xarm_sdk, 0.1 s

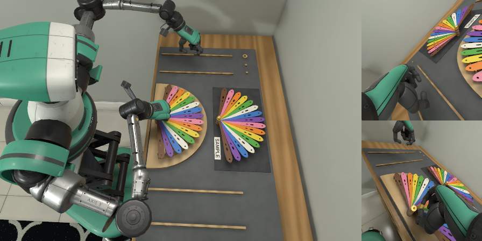R 359 108 897, -12 19 -97, 87 49 -1, 3, tips 18 33 106, 18 59 108, 6 44 68, -10 41 60, -22 40 54. L 482 420 926, 1 0 -100, -97 26 -1, 15, tips 18 -25 106, 17 -68 108, 6 -43 74, -10 -40 65, -22 -39 59. Base. Camera 478 -453 1768, -3 52 -85, 100 4 -1
right.set_servo_cartesian([359.4, 107.9, 897.4, -179.6, -13.1, 119.3])
right.set_gripper_position(28)
right.move_thumb(17.6, 33.2, 106.2)
right.move_index(18.3, 58.8, 108.0)
right.move_middle(6.2, 43.8, 67.5)
right.move_ring(-10.2, 41.1, 60.2)
right.move_little(-21.7, 40.4, 54.3)
left.set_servo_cartesian([481.5, 420.1, 926.3, -179.7, 0.3, -105.0])
left.set_gripper_position(137)
left.move_thumb(17.7, -25.4, 106.5)
left.move_index(17.3, -68.3, 108.1)
left.move_middle(6.5, -43.3, 73.8)
left.move_ring(-10.3, -40.0, 65.5)
left.move_little(-21.6, -39.3, 59.3)
base.move(0.0, 0.0, 0.0)

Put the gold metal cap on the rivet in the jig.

right.set_servo_cartesian([356.4, 110.7, 898.1, -179.9, -13.2, 119.7])
right.set_gripper_position(4)
right.move_thumb(17.3, 34.2, 105.3)
right.move_index(19.2, 55.6, 106.4)
right.move_middle(6.2, 43.8, 67.9)
right.move_ring(-10.4, 41.3, 60.1)
right.move_little(-21.2, 40.5, 55.0)
left.set_servo_cartesian([481.5, 419.9, 926.4, -179.7, 0.3, -105.0])
left.move_index(17.3, -68.4, 108.0)
left.move_middle(6.5, -43.3, 73.9)
left.move_ring(-10.4, -40.0, 65.6)
left.move_little(-20.9, -39.3, 58.8)
base.move(0.1, -0.1, 0.0)
